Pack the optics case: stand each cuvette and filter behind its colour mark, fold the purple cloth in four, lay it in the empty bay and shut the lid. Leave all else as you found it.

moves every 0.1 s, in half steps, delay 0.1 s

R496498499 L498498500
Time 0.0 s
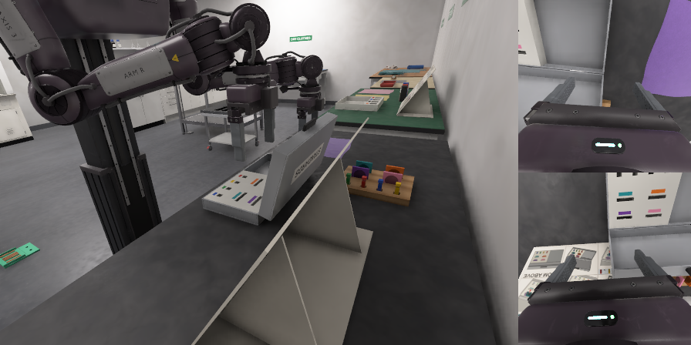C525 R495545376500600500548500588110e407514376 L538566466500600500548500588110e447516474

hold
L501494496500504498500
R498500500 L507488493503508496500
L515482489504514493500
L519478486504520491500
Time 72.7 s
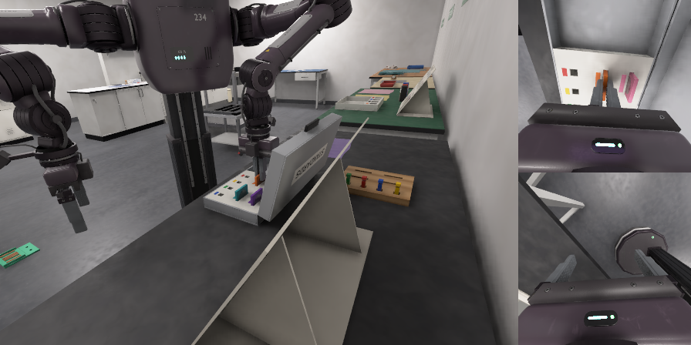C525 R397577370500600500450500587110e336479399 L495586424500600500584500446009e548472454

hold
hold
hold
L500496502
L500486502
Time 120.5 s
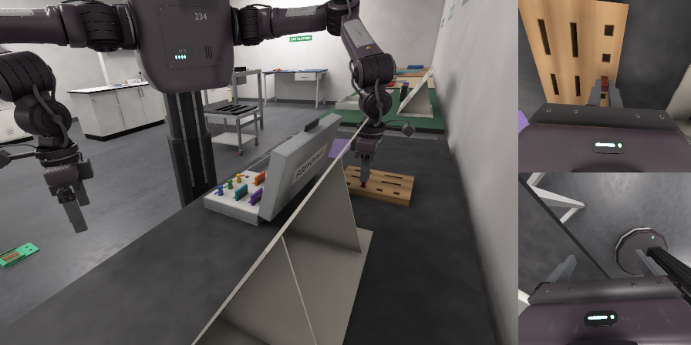C525 R398577370500600500450500587110e336479399 L571586418500600500447500415012e563476481

L493408503500496500500
L487398502500492500500
L478396500502486500500e496456511
L468398498502480500500e493460503
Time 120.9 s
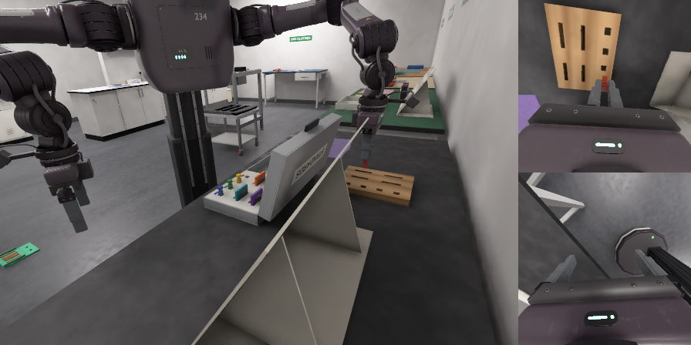C525 R397577370500600500450500587110e336479399 L569567418500600499449500414012e564468487

L460402498502476500500e491460502
L455404499500474500500e485446501
L448408504500470500500e480434500
L441414508500466500500e475432501
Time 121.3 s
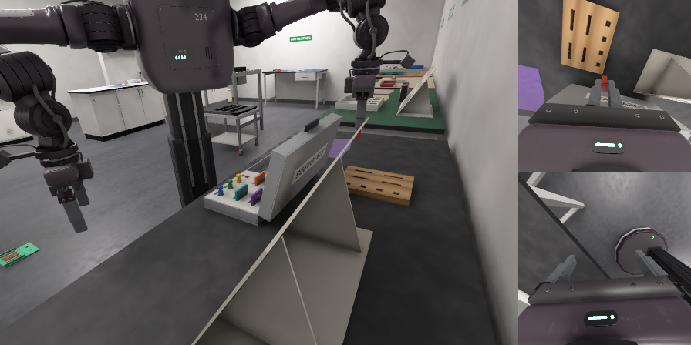C525 R397577370500600500450500587110e336479399 L561545417501600500465500406012e562458489

L438428512500466500500e475440503
L436444515502464502500e479452504
L433462517502462502500e481462502
L433478519500464500500e485474501
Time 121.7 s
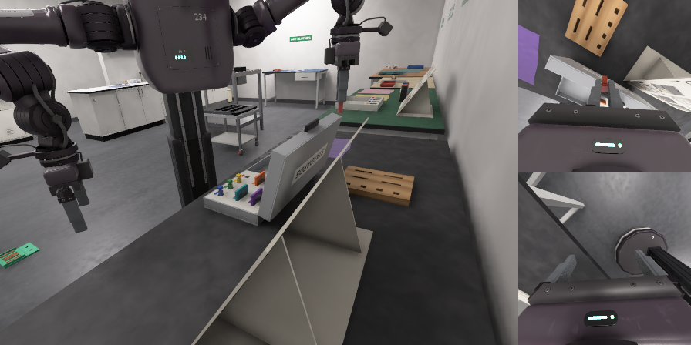C525 R397577370500600500450500587110e336479399 L547528419501600500491500400012e557445491

L430496522500464500500e494490499
L430508524500464502500e501502494
L430522524500462502500e502508488
L430534524500462500500
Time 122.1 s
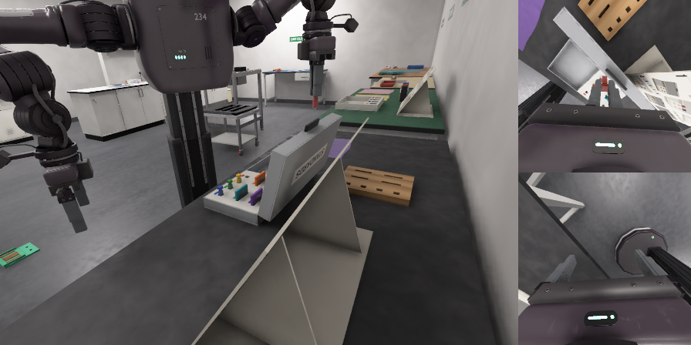C525 R397577370500600500450500587110e336479399 L530527424501600500522500403012e556442491

L425546526500464500500
L425554526500464502500
L426562524500462502500
L428568524500462500500e492520439
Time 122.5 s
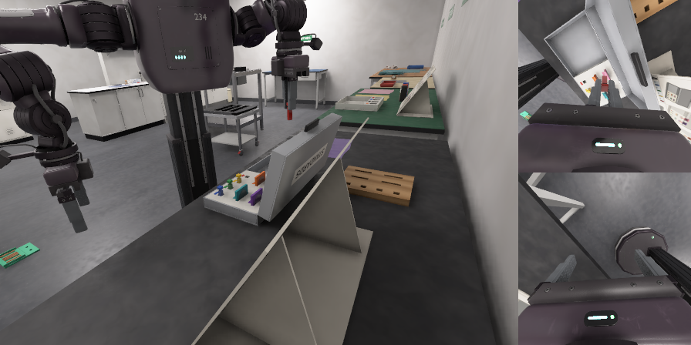C525 R397577370500600500450500587110e336479399 L516537428501600501545500411012e556445486

L428572522498464500500e490532431
L429574520498466502500e487546426
L429576518500466502500
L432574515500466500500
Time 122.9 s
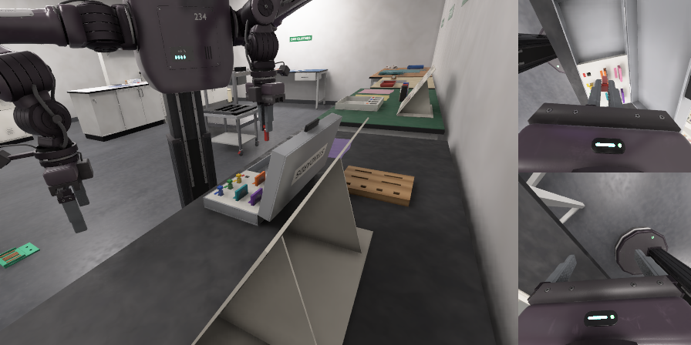C525 R397577370500600500450500587110e336479399 L497555433501600500570500429012e552454466

L441570510500468500500
L451566508498474500500
L470560508498484502500
L489554506e484534476
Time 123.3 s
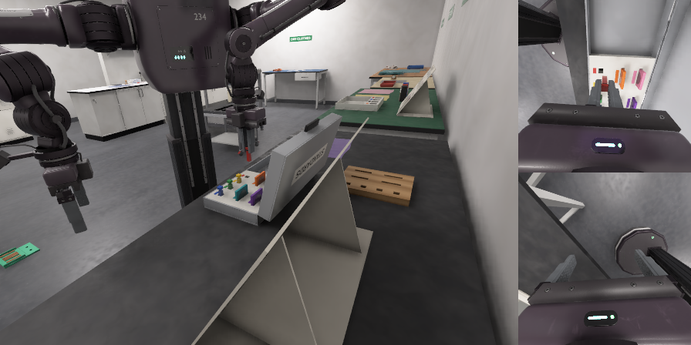C525 R397577370500600500450500587110e336479399 L485571435501600500584500446012e546466452

L499542504500500500500e489522483
L502528502
L502514502
hold
